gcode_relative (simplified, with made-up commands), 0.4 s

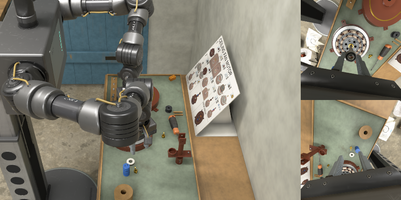R 435 -254 209, 0 0 -100, -86 -50 0, 46. L 405 -20 172, 0 0 -100, 96 27 0, 34. Base. Camera 405 -1148 1294, 5 73 -69, 100 -4 4

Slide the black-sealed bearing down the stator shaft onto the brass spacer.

T2 G91 G1 X-0.4 Y-0.4 Z-22.9 A0.0 B0.0 C0.0 S31.1
